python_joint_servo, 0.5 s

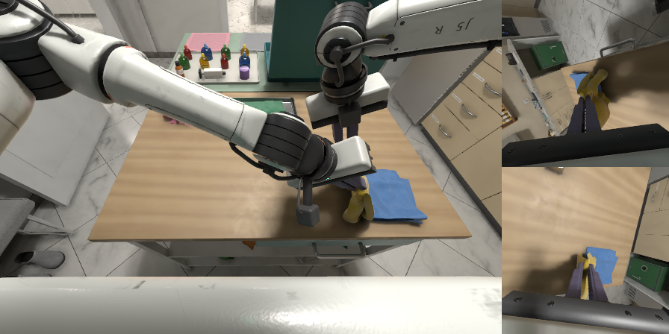R joints 117 29 -119 104 -80 92 66, 440 -231 964, 0 -40 -91, 1 -91 40, 13. L joints 100 4 -106 111 -123 33 -56, 339 -228 962, 14 -74 -66, 15 68 -72, 3. Torso joints 352. Base. Head 0 55. Camera 142 0 1310, 57 0 -82, 0 -100 0
right.servo_j([2.042, 0.512, -2.084, 1.818, -1.393, 1.611, 1.157])
right.gripper.move(0.013)
left.servo_j([1.738, 0.070, -1.848, 1.934, -2.153, 0.569, -0.970])
left.gripper.move(0.003)
torso.move(0.352)
base.move(0.000, 0.000, 0.000)
head.move(-0.001, 0.962)

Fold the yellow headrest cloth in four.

right.servo_j([1.933, 0.279, -2.087, 1.700, -1.392, 1.599, 1.281])
right.gripper.move(0.007)
left.servo_j([1.684, 0.217, -1.926, 2.065, -2.287, 0.577, -0.946])
left.gripper.move(0.000)
